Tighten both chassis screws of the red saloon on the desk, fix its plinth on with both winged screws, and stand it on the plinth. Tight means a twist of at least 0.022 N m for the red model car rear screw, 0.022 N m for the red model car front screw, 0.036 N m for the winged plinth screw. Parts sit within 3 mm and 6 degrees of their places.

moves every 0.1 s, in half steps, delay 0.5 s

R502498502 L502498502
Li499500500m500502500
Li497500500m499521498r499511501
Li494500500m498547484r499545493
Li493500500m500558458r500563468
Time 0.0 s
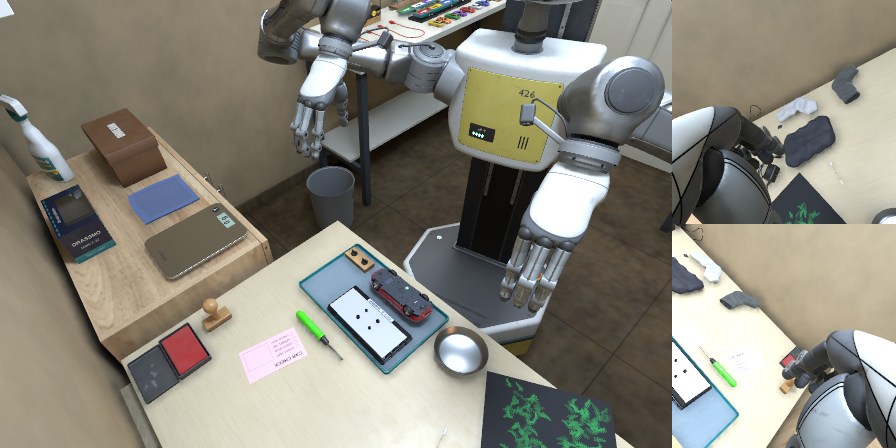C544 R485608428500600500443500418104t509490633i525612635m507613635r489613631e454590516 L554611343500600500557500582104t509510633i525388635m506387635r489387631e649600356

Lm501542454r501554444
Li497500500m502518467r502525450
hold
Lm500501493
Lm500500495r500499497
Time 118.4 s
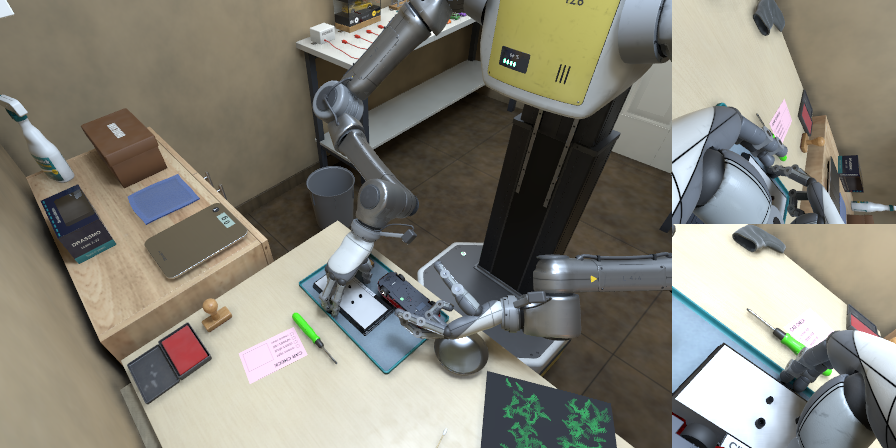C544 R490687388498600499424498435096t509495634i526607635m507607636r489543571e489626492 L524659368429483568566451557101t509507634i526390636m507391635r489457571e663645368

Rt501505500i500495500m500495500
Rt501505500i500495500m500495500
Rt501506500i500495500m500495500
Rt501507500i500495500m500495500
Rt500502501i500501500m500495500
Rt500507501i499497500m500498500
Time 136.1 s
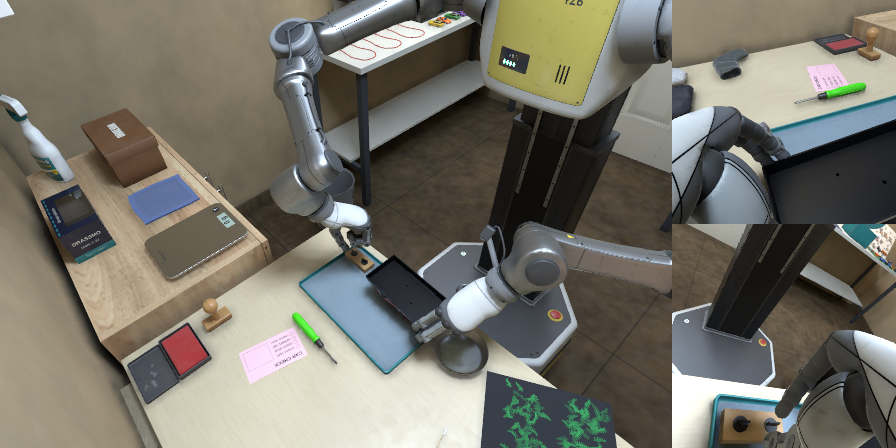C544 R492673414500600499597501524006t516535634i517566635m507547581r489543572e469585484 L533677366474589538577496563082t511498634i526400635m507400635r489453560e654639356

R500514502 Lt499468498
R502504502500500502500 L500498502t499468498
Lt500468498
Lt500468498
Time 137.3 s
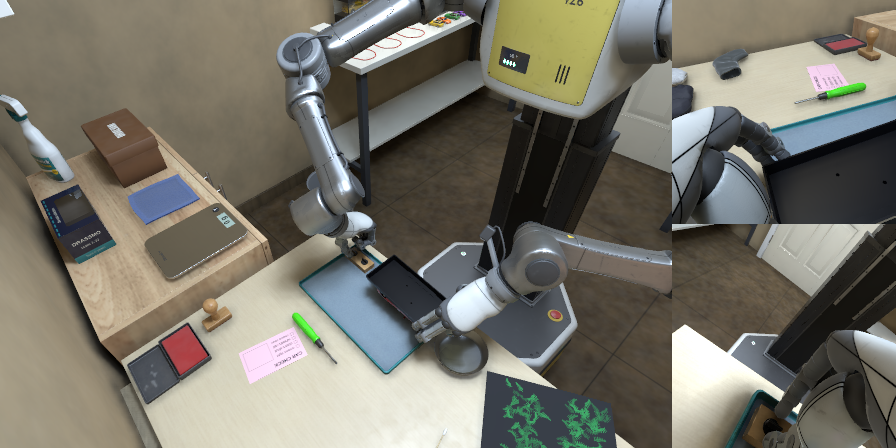C544 R493683419499600499578501563006t516535634i517566635m507547581r489543572e472590475 L533677366474589538577496563082t511498634i527400635m508400635r489453560e654639356

Rt500502500i500498500 Lt500468498
Rt501505500i500496500 Lt500468498i498515501
Lt500468498
Rt501504500i501496500 Lt500468498
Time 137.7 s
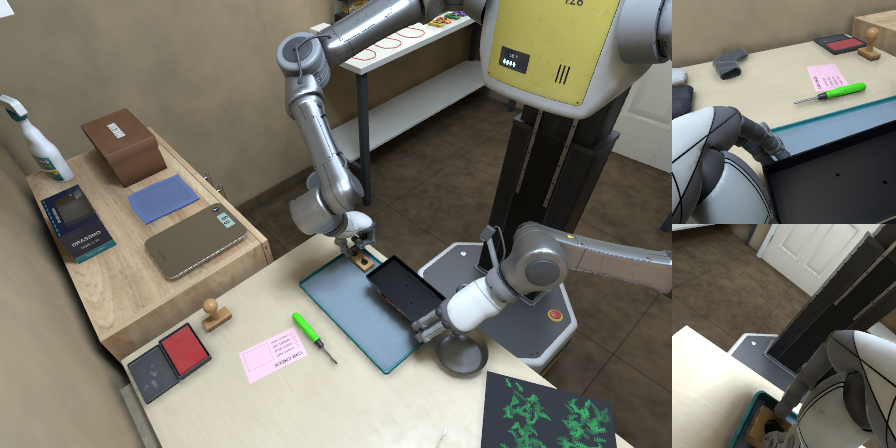C544 R492683419499600499578501563006t516535634i517566635m507547581r489543572e472590475 L533677366474589538577496563082t511498634i527400635m508400635r489453560e654639356

Rt501503500i500501500 Lt500469498
Rt501503500 Lt501469498
Rt501503500 Lt501468498
Rt501503500 Lt501468498
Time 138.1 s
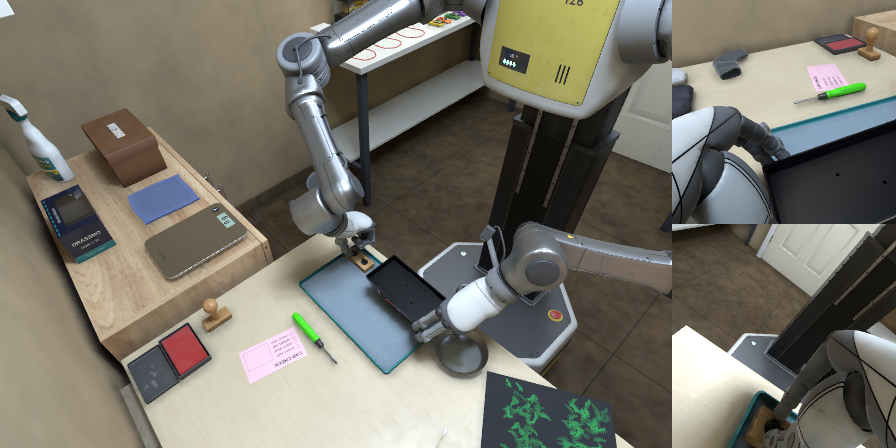C544 R493683419499600499578501563001t517538634i517564635m507547581r489543572e472590475 L533677366474589538577496563082t511498634i526400636m507400635r489453560e654639356

Rt501503500 Lt501468498
Rt500501500i500498500m500500499 Lt501469498
Rt500505498i501494498m500500498r500500498 Lt501469498
Rt501509497i502490497m500500496r500500497 Lt501468498
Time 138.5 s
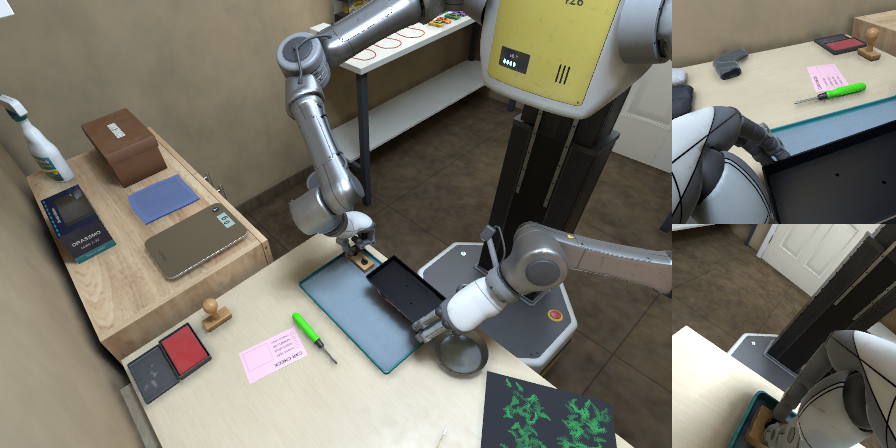C544 R492683419499600499578501563000t517542634i517564635m507547581r489543572e472590475 L533677366474589538577496563082t511498634i526400636m507400635r489453560e654639356

Rt501511495i502490496r500500497 Lt501468498
Rt501511496i501492497m500500497r500500497 Lt501468498
Rt501510496m500500497r500500497 Lt501468498
Rt501510497m500500497r500500497 Lt501468498
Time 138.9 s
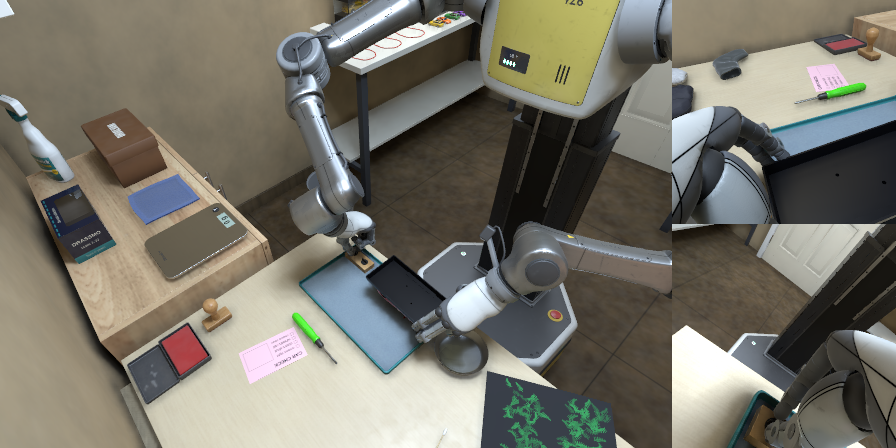C544 R492683419499600499578501563000t517543634i517562635m507547580r489543571e472590475 L533677366474589538577496563082t511498634i526400636m507400635r489453560e654639356

Rt500510497m500500497r500501497 Lt501468498
Rt500510497m500500497r500501497 Lt501468498
Rt500510497m500500497r500501497 Lt501468498
R502496502t500510496m500500497r500501497 Lt501468498
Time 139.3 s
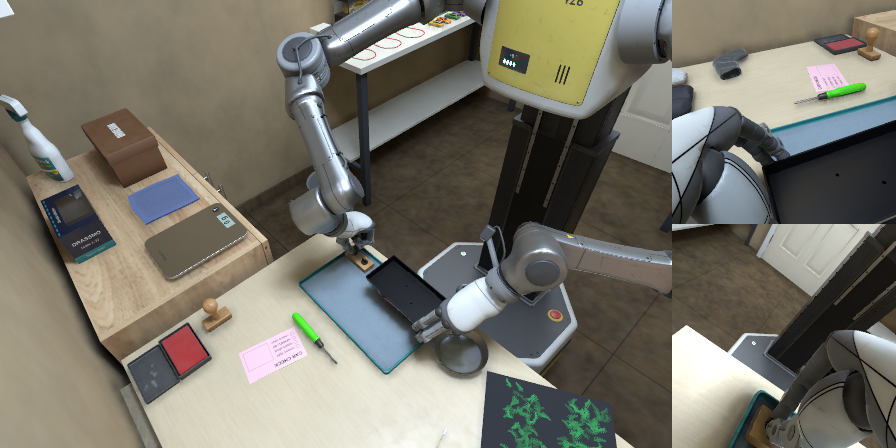C544 R492683419499600499578501563000t518545633i518559634m507547576r489543568e472590475 L533677366474589538577496563082t511498634i526400636m507399635r489453560e654639356

R502492502t500510496m500500497 Lt501468498
R500486502t500510496m500500497r500501498 Lt501468498
R500482502t500509496m500501498r500502499 Lt501468498
R500478502t500509496m500501498 Lt501468498
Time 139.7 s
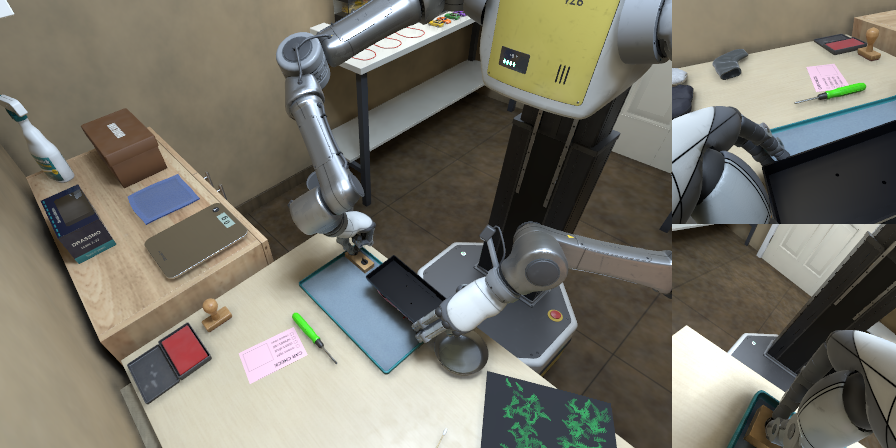C544 R492683419499600499578501563000t518545634i518559634m507548572r489544563e472590475 L533677366474589538577496563082t511498634i526400636m507399635r489453560e654639356

R500478502t500509497 Lt501468498
R500482502t500509497 Lt501468498
R500488500t500509497 Lt501468498
Rt500509497 Lt501468498
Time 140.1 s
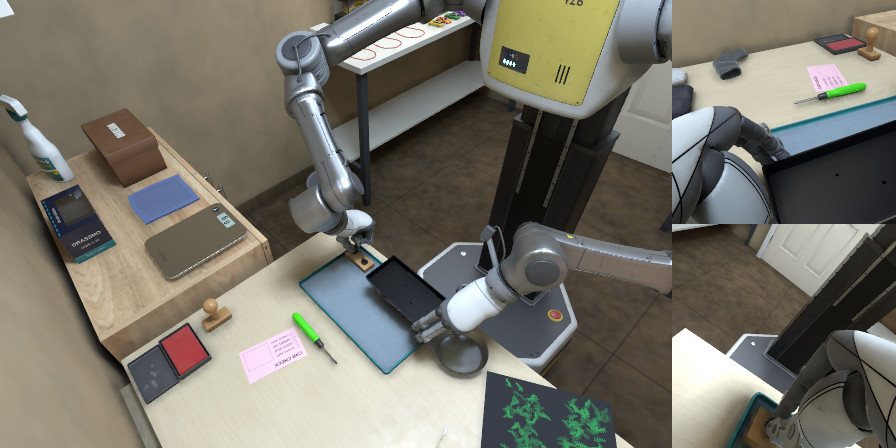C544 R492681419499600499578501563000t518545633i518559634m507548569r489546560e472589476 L533677366474589538577496563082t511498634i526400636m507399635r489453560e654639356

Rt500509497 Lt501468498
Rt500509497 Lt501468498
Rt500509497 Lt501468498
R502492502t500509496 Lt501468498
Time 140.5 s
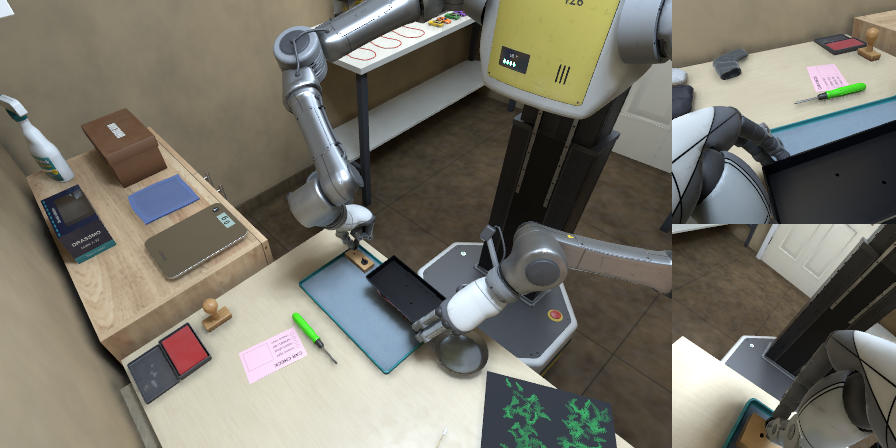C544 R492677419499600499578501563000t518545633i518559634m507549568r489547560e471587476 L533677366474589538577496563082t511498634i526400636m507399635r489453560e654639356

R506474497t500509496 Lt501468498
R510458488t500509496 Lt501468498
R520448474502500500500t500509497e502472475 Lt501468498
R531454458504500497500t500509497e512478453 Lt501468498
R543472437506500497500t500509497 Lt501468498
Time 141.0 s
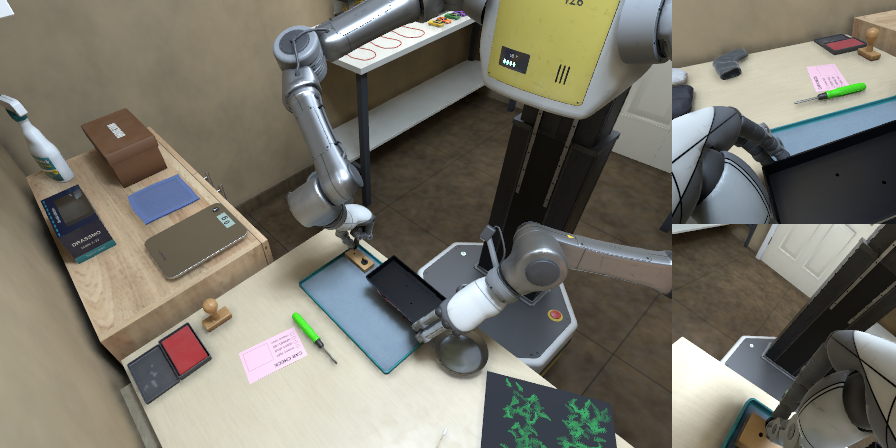C544 R492677419499600499578501563000t518545633i518559634m507549568r489547560e471587476 L533677366474589538577496563082t511498634i526400636m507399635r489453560e654639356

R551490421506500497500t500509497 Lt501468498
R554498417508500497500t500509497 Lt501468498
R552498417508500497500t500509497e559514404 Lt501468498
R552498417506500497500t500509497e566512404 Lt501468498
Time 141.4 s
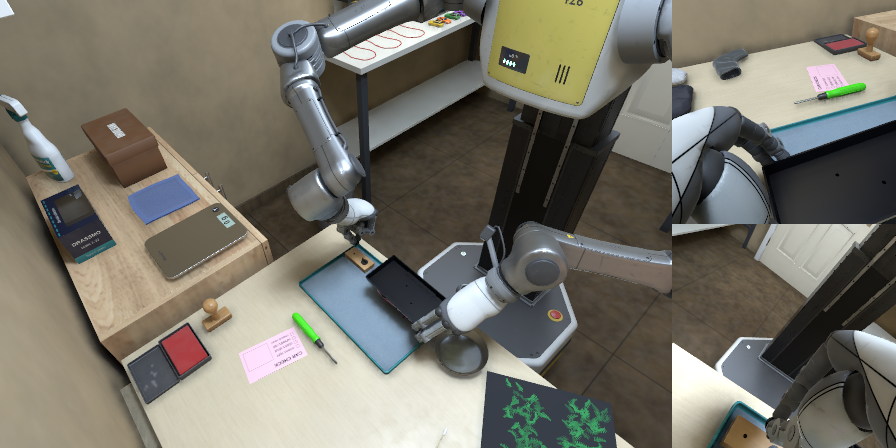C544 R494670416499600500578501563000t518545633i518559634m507549568r489547560e471583475 L533677366474589538577496563082t511498634i526400636m507399635r489453560e654639356

R552498419506500499500t500509497e575514409 Lt501468498
R553498421506500499500t500509497e585516409 Lt501468498
R548502428504500499500t500509497e590514414 Lt501468498
R540510440504500497500t500509496e592516426 Lt501468498
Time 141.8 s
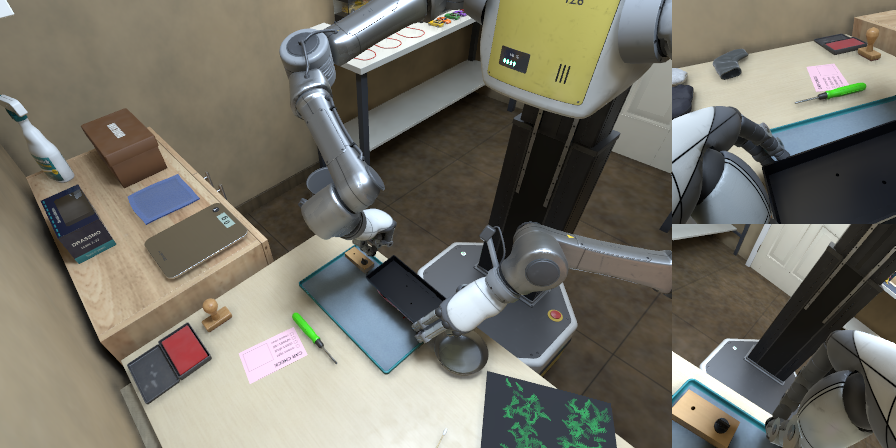C544 R504667401501600504578496563000t518545633i518559634m507549568r489547560e478584459 L533677366474589538577496563082t511498634i526400636m507400635r489453560e654639356

R527518458t500509496i501492497 Lt501468498
R513526481500500500500t500509497 Lt501468498
R504524497t500509497 Lt501468498
Rt500509497 Lt501468498
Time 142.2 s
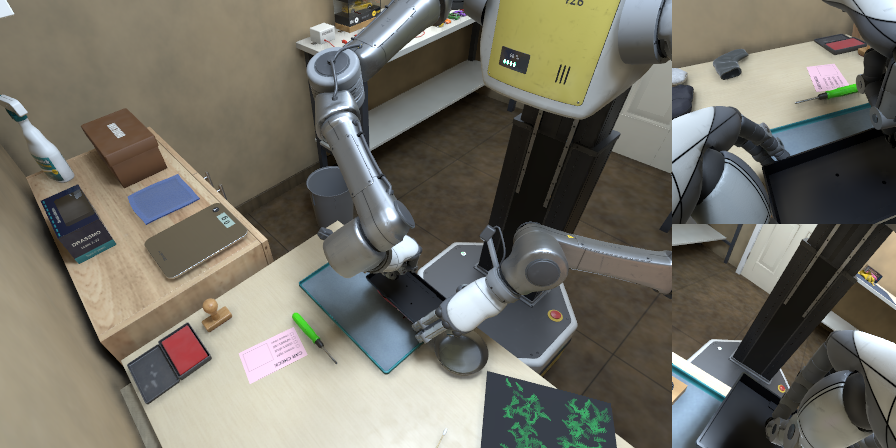C544 R516667382504599511578490562000t518545633i518559634m507549568r489547560e498587435 L533677366474589538577496563082t511498634i526400636m507399635r489453560e654639356

R501502506t500509497 Lt501468498
Rt500509497 Lt501468498
R501498504t500509497 Lt501468498
Rt500509497 Lt501468498
